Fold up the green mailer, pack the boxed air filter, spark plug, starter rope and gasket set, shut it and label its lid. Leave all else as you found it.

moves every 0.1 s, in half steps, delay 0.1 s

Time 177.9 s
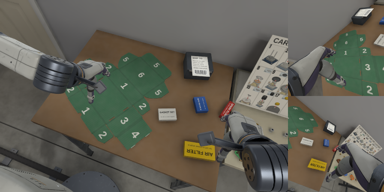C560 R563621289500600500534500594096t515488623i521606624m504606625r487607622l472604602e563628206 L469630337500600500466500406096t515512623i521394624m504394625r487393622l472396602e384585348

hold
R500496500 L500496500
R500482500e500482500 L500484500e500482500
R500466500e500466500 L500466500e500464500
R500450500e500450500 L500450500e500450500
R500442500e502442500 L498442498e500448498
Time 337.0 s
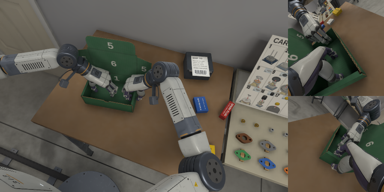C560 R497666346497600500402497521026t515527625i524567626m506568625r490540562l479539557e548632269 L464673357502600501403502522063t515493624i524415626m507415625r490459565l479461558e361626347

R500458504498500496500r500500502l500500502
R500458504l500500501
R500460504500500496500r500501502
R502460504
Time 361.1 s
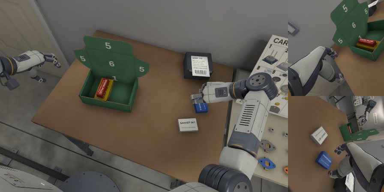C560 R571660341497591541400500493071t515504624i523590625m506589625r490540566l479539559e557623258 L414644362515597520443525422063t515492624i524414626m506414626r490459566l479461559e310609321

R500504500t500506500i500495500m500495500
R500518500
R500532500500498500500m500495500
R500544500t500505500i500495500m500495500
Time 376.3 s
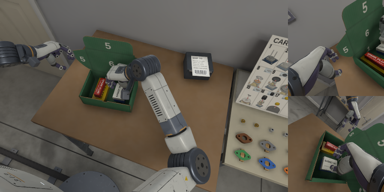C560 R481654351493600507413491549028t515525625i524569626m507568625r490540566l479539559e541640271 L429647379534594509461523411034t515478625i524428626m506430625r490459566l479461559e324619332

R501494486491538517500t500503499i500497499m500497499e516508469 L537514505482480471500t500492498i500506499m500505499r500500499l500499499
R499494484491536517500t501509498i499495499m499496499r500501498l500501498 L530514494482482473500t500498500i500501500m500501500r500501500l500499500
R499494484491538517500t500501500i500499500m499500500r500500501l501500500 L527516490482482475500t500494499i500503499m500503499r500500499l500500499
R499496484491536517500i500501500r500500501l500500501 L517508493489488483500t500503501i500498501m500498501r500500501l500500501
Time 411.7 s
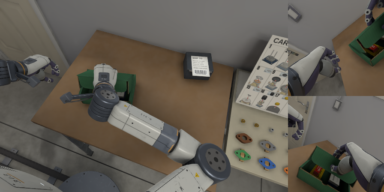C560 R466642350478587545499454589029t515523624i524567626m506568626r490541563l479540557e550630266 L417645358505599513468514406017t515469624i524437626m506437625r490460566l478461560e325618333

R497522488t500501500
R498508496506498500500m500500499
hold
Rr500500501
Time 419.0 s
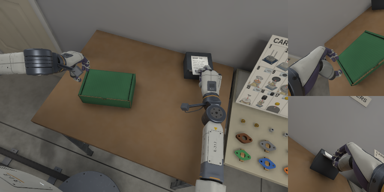C560 R571657371506560579504420560000t515541623i524554625m506555625r490540559l479540554e550645239 L445645362501600504470504405039t515480624i524426626m506426625r490460566l478461560e359623348

R500482496r500501498l500501498
R500474494
R497462490496500500500
R497448486492498501500t501511496m499494498r500501499l500501499
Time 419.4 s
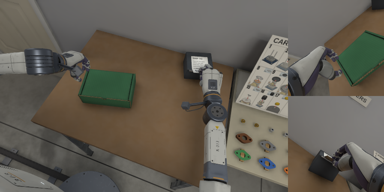C560 R571654371506561579505421561000t515541623i523552624m506552624r490541558l478541552e552642238 L446646362501600504470504405039t515480624i524426626m506426625r490460566l478461560e359623348

R495440486488498501500
R495442486486498501500
R485446483486494499500r499501499
R465450483484484499500
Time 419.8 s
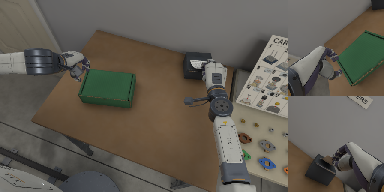C560 R569641368505568574503426567000t515541623i523552624m506552625r490542557l478542551e564618235 L446645362501600504470504405039t515480624i524426626m506426625r490460566l478461560e359623348

R442458482482474497500
R427470488484466497500
R415480491486462495500e505456510
R409490493486460495500e501478516
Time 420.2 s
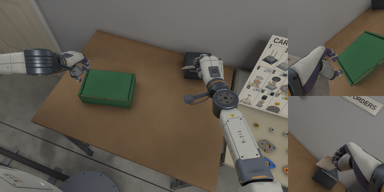C560 R558635365494574567490433573000t515541623i523552624m506552625r489542556l478542551e566603234 L446645362501600504470504405039t515480624i524426626m506426625r490460566l478461560e359623348

R407492495486460495500e500482524
R407490497488458497500e498486530
R407490497488458497500
R407490497488458497500
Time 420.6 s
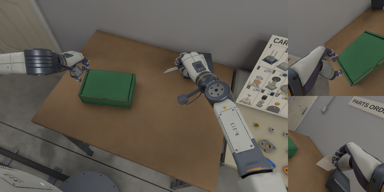C560 R537633363478581555466441573000t515541623i523552624m506552625r489542556l478542551e566599240 L446645362501600504470504405039t515480624i524426626m506426625r490460566l478461560e358623347

R407492497488460495500
R406492497490458497500
R404492498492458499500
R403494496494458502500
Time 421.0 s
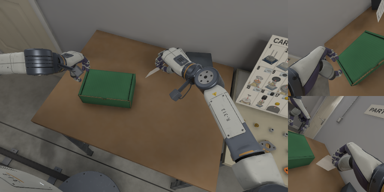C560 R519632362467585542445447564000t515541623i523552624m506552625r489542556l478542551e565598249 L446645362501600504470504405039t515480624i524426626m506426625r490460566l478461560e358623347

R403498496496458502500
R403502496500458506500
R406502497503458508500
R406504497505458510500
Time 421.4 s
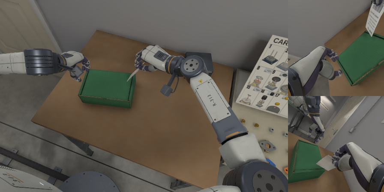C560 R502632361456584531432446550000t515541623i523552624m506552625r489542556l478542551e563600257 L446645362501600504470504405039t515480624i524426626m506426625r490460566l478461560e358623347

R406504497505458510500
R406506497505460510500
R406504497505460510500
R404504498505458510500
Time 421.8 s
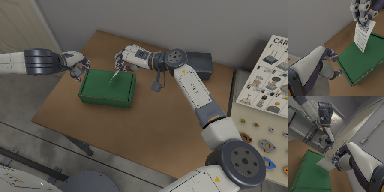C560 R483632360444580520425440528000t515541623i523552624m506552625r489542556l478542551e557605268 L446645362501600504470504405039t515480624i524426626m506426625r490460566l478461560e358623347

R410504499505460510500
R440504499503474508500
R474502500
Rt500511496i499494498m500494497r500501499
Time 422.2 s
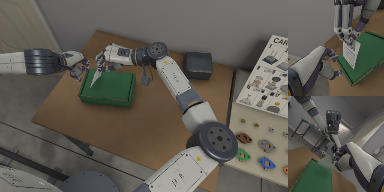C560 R468633359436577508424436509000t515541623i523552624m506552625r489542556l478542551e549610281 L445646362501600504470504405039t515480624i524426626m506426625r490460566l478461560e358623347

hold
R502500500
hold
R500500500t500513496i498494498
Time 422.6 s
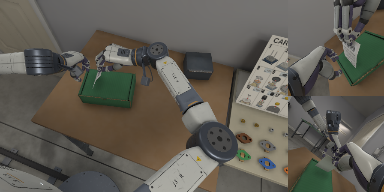C560 R468633359436576509424435510000t515541623i524552624m506552625r490543556l478542551e548610281 L446645362501600504470504405039t515480624i524426626m506426625r490460566l478461560e358623347

R500498498
hold
R500498498
hold
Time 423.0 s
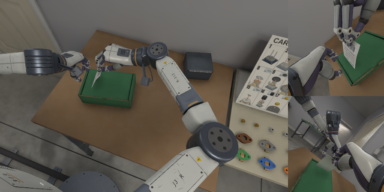C560 R468633359436576509424436510000t515541624i524552625m507552625r490543556l478542551e549610281 L446645362501600504470504405039t515480624i524426626m506426625r490460566l478461560e358623347

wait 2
R498520498502500500500
R498538496504502502500
R510548495504502506500
R526542496503502512500
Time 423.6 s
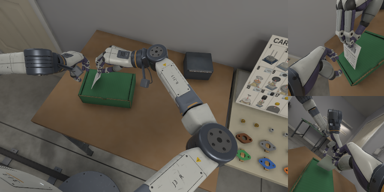C560 R468637358436576510425435509000t515540624i524552625m507552625r490543556l478542551e549613280 L446645362501600504470504405039t515480624i524426626m506426625r490460566l478461560e358623347

R536542495503502516500t500514494m499493496
R536542495501500518500t500515494i498493497m499492496 L504502500
R534546495501500518500 L526510498500498500500
R528546498501500518500m499493497 L552524494
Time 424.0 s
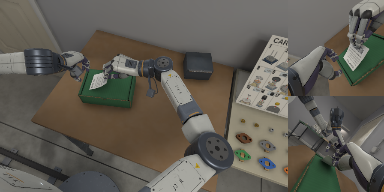C560 R473644357429570512431428509000t514541624i523552625m506551624r490543556l478542551e549620277 L446645362501600504470504405039t515480624i524426626m506426625r490460566l478461560e358623347

R522550498503500518500i499493497 L564538493
R518548499503500516500 L556546492
R510534497501500510500 L534540495
R504514500500500504500 L514530497
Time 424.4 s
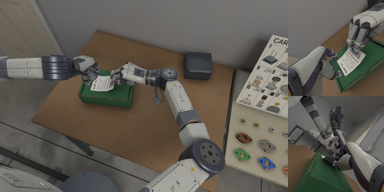C560 R478653357422561513440421507000t514541624i524551625m506551625r490543556l478542551e546628275 L456652361500600504471504404039t515480624i524426626m506426625r490460566l478461560e368626348

L500522500
R500500500 L500520500
L500512502
hold
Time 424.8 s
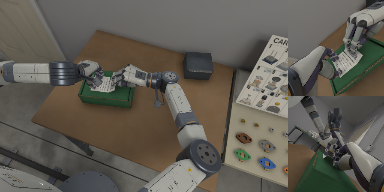C560 R478655357421559513441419507000t514541624i524551625m506551625r490543556l478542551e545629275 L458656360501600504471504404039t515481624i524427626m506426625r490460566l478461560e369629347

L502494500
L508482499
L530482498e533488509
L550490494e551492508
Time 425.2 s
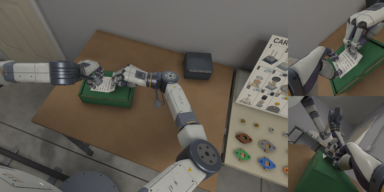C560 R478655357421559513441420507000t514541624i524551625m506551625r490543556l478542551e545629275 L459655360501600504471504404039t515480624i524426626m506426625r490460566l478461560e372628347

Re502496502 L542506493e540500503
R500500500 L522512496
L502518500
L498518500
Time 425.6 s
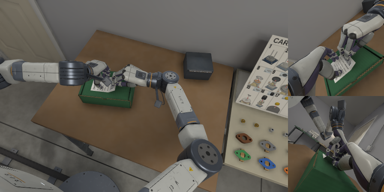C560 R478655357420559513441419507000t514541624i524551625m506551625r490543556l478542551e546629275 L465655359501600504471504404039t515480624i524426626m506426625r490460566l478461560e377628348

hold
hold
hold
R502498500t501508498i499497499m500496499 L498512502
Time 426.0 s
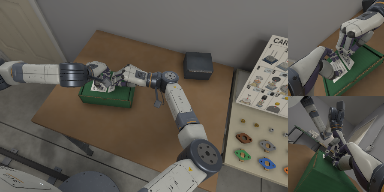C560 R478655357421559513441420507000t514541624i524551625m506551625r490543556l478542551e546629275 L465656359501600504471504404039t515480624i524427626m506427625r490460566l478461560e377629347

R502496500t499500500i500499500m500499500 L498516502
R504494500t500498500i500502500m500502500 L498520500i499499500m500499500
R504494502t500496500i500505500m500505500 L498524500
R506494502t501491500i501513501m500512500r500499502l500499501
